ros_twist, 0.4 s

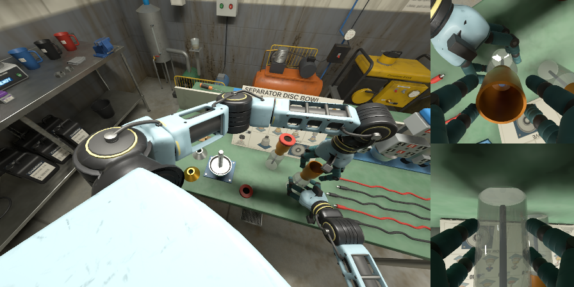R 510 -20 56, 58 60 -55, -72 69 -1, 48, tips 19 -32 131, 19 32 131, -19 32 131, -19 -32 131. L 511 -17 187, 1 0 -100, -3 100 0, 49, tips 19 32 131, 19 -33 131, -19 -33 131, -19 33 131. Base. Camera 105 53 637, 41 43 -80, 73 -69 0

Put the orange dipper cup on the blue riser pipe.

right_twist: {linear: {x: 0.000, y: 0.000, z: 0.000}, angular: {x: 0.00, y: 0.00, z: 0.00}}
right_gripper: {position: 0.033}
right_thumb: {thumb_x: 0.000, thumb_y: 0.000, thumb_z: 0.000}
right_index: {index_x: 0.000, index_y: 0.000, index_z: 0.000}
right_middle: {middle_x: 0.000, middle_y: 0.000, middle_z: 0.000}
right_ring: {ring_x: 0.000, ring_y: 0.000, ring_z: 0.000}
left_twist: {linear: {x: -0.001, y: 0.001, z: -0.001}, angular: {x: 0.00, y: 0.00, z: 0.17}}
left_gripper: {position: 0.049}
left_thumb: {thumb_x: 0.000, thumb_y: 0.000, thumb_z: 0.000}
left_index: {index_x: 0.000, index_y: 0.000, index_z: 0.000}
left_middle: {middle_x: 0.000, middle_y: 0.000, middle_z: 0.000}
left_ring: {ring_x: 0.000, ring_y: 0.000, ring_z: 0.000}
cmd_vel: {linear: {x: 0.000, y: 0.000}, angular: {z: 0.000}}
